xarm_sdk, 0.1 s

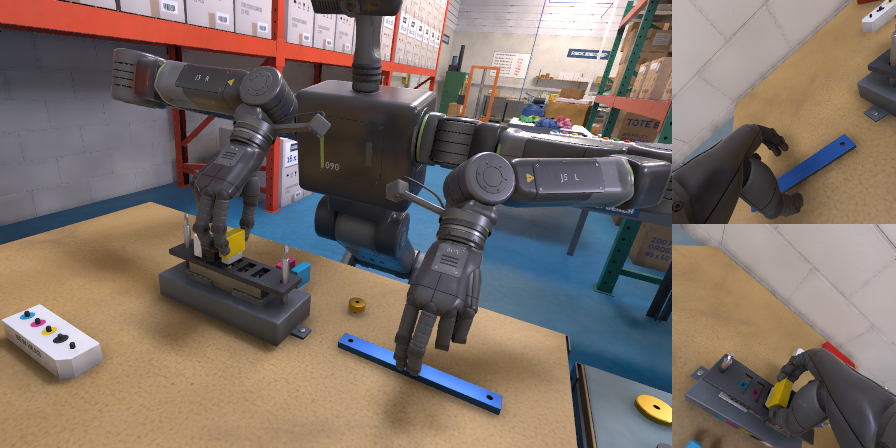R 488 -10 917, 0 0 -100, 100 -1 0, 34, tips 15 22 124, 23 71 125, 5 71 125, -10 41 58, -21 40 53. L 476 280 845, 2 0 -100, -100 2 -2, 62, tips 15 -8 124, 24 -85 125, 6 -85 125, -10 -40 66, -21 -39 59. Base. Camera 884 333 1161, -84 -38 -38, -44 89 9
right.set_servo_cartesian([488.5, -9.8, 917.2, 179.9, 0.0, 89.2])
right.set_gripper_position(299)
right.move_thumb(15.0, 22.4, 124.2)
right.move_index(23.5, 71.1, 125.4)
right.move_middle(5.4, 71.3, 124.8)
right.move_ring(-9.5, 40.6, 57.6)
right.move_little(-21.3, 40.4, 52.6)
left.set_servo_cartesian([476.2, 280.4, 845.3, -179.1, 0.0, -91.4])
left.set_gripper_position(549)
left.move_thumb(15.1, -7.8, 123.7)
left.move_index(23.6, -84.8, 125.0)
left.move_middle(6.4, -84.8, 124.9)
left.move_ring(-9.6, -40.4, 65.6)
left.move_little(-20.9, -38.9, 59.4)
base.move(0.0, 0.0, 0.0)

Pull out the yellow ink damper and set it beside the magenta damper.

right.set_servo_cartesian([486.8, -10.0, 920.1, 180.0, 0.1, 89.1])
right.set_gripper_position(171)
right.move_thumb(18.0, 54.4, 113.3)
right.move_index(21.7, 55.8, 121.3)
right.move_middle(5.3, 57.1, 119.7)
right.move_ring(-10.1, 41.3, 56.8)
right.move_little(-20.9, 40.4, 52.5)
left.set_servo_cartesian([475.4, 280.4, 845.1, -179.1, 0.0, -91.4])
left.set_gripper_position(550)
left.move_thumb(15.1, -7.8, 123.8)
left.move_index(23.6, -85.0, 125.0)
left.move_middle(6.3, -85.0, 124.9)
left.move_little(-21.6, -39.0, 59.0)
base.move(-0.2, -0.2, 0.0)
